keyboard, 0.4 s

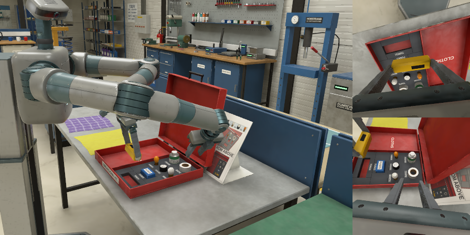R 86 540 1191, -25 75 61, 92 0 38, 47. L -179 549 1249, 16 98 12, -46 -4 89, 119. Base. Camera 1513, 1 31 95, 100 -2 0

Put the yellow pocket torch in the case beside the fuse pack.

L> a4 f55 s37 i1 q3 l5 x6
